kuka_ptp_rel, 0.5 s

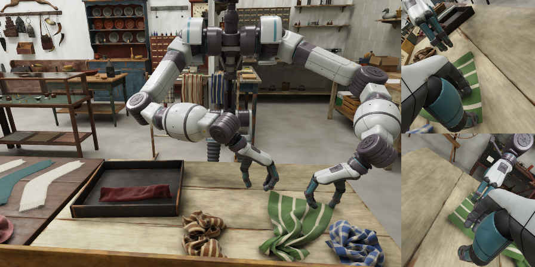R joints 68 24 -69 90 77 -61 -33, 637 113 876, 0 2 -100, 4 100 2, 40, tips 21 28 153, 30 88 155, 6 88 154. L joints 69 56 -73 78 114 -65 -87, 655 345 822, 1 -3 -100, 5 100 -3, 41, tips 21 -28 153, 29 -89 155, 6 -88 155. Torso joints 533. Base. Camera 1499 11 1402, -93 -11 -36, -11 99 -2

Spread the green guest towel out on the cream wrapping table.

R: GRIP(40.1)
L: PTP_REL {A1 1.40, A2 -1.70, A3 -1.02, A4 -2.78, A5 1.25, A6 -6.21, A7 -7.99}
L: GRIP(43.3)
